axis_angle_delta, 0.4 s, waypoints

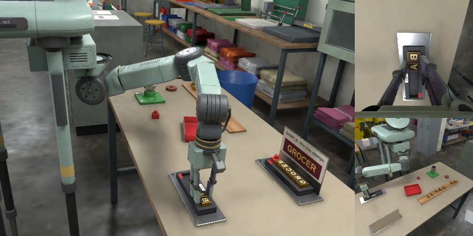R 433 -518 49, 0 0 -100, -100 2 0, 28. Base. Camera 88 -1181 612, 33 84 -42, 94 -34 5

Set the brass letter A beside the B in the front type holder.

position: 0.0 0.0 0.0; rotation: 0.89 0.31 0.33 0.3; gripper: 4.3
base: 0.0 0.0 0.0
